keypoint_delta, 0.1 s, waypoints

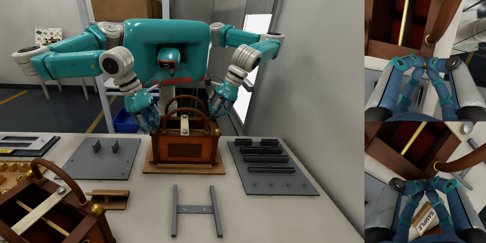R -90 306 458, 36 93 -1, -7 2 -100, 5, tips 0 -8 121, 8 0 122, 0 10 122, -11 0 123. L 129 307 558, -36 93 -1, -80 -30 52, 7, tips 0 10 122, 10 0 123, 0 -11 123, -11 0 122. Base. Camera 1306, 1 53 85, 100 -3 0

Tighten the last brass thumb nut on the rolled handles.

R501506499507496494490503510t500516490i475500481m500476482r527500480 L498506499512505506487496500t500496498i492500496m500508496r506500497 B499500500
